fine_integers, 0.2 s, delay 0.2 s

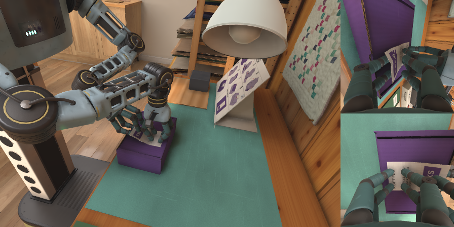R 479 -22 793, 3 0 -100, -100 2 -3, 14, tips 19 -15 131, 19 16 131, -19 15 131, -19 -15 131. L 402 -20 806, 78 -2 -62, 62 -1 78, 22, tips 19 17 131, 19 -21 130, -19 -17 131, -19 17 130. Base. Camera 601 -494 1246, -14 79 -59, 97 22 7
47906,-2171,79325,-21873,22243,-312,1430,1864,-1495,13120,1857,1555,13127,-1857,1538,13135,-1857,-1524,13118,40222,-2047,80627,17026,16616,7961,2208,1863,1717,13091,1857,-2111,13046,-1857,-1690,13063,-1857,1714,13049,0,0,0

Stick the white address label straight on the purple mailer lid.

47933,-2257,78476,-21872,22281,-326,1898,1814,-1749,13118,1857,1730,13211,-1857,1737,13281,-1857,-1885,13288,39440,-2016,80648,17054,16680,7938,2072,1863,1741,13097,1857,-1855,13038,-1857,-1770,13062,-1857,1665,13041,-7,4,1
